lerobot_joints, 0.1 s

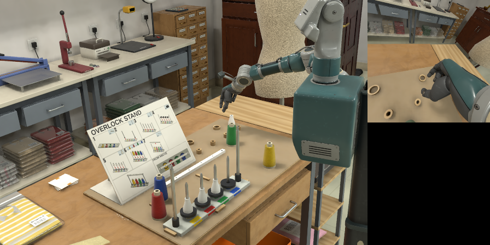R joints 90 72 -111 72 67 -37 76, 610 -551 149, 26 21 -94, 61 -79 -1, 22, tips 15 21 124, 15 73 126, 6 43 74, -9 40 66, -21 39 60. Torso joints 763. Base. Camera -174 1250 941, 44 -80 -40, -89 -46 -6
{"j1.pos": 90.4, "j2.pos": 72.4, "j3.pos": -111.1, "j4.pos": 71.9, "j5.pos": 67.0, "j6.pos": -36.5, "j7.pos": 76.3, "grip.pos": 23, "thumb_x.pos": 14.9, "thumb_y.pos": 21.0, "thumb_z.pos": 124.3, "index_x.pos": 15.0, "index_y.pos": 72.9, "index_z.pos": 125.5, "middle_x.pos": 6.4, "middle_y.pos": 43.1, "middle_z.pos": 74.3, "ring_x.pos": -9.5, "ring_y.pos": 40.1, "ring_z.pos": 65.7, "little_x.pos": -21.0, "little_y.pos": 38.8, "little_z.pos": 59.6, "t1.pos": 763.0, "forward.pos": 0.0, "left.pos": 0.0, "turn_left.pos": 0.0}

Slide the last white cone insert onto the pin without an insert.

{"j1.pos": 88.3, "j2.pos": 68.3, "j3.pos": -114.7, "j4.pos": 59.6, "j5.pos": 74.0, "j6.pos": -31.9, "j7.pos": 73.9, "grip.pos": 23, "thumb_x.pos": 15.0, "thumb_y.pos": 20.8, "thumb_z.pos": 124.3, "index_x.pos": 14.9, "index_y.pos": 73.2, "index_z.pos": 125.5, "middle_x.pos": 6.3, "middle_y.pos": 43.2, "middle_z.pos": 74.1, "ring_x.pos": -9.6, "ring_y.pos": 40.0, "ring_z.pos": 65.2, "little_x.pos": -20.8, "little_y.pos": 38.7, "little_z.pos": 59.7, "t1.pos": 761.0, "forward.pos": 0.0, "left.pos": 0.1, "turn_left.pos": 0.0}
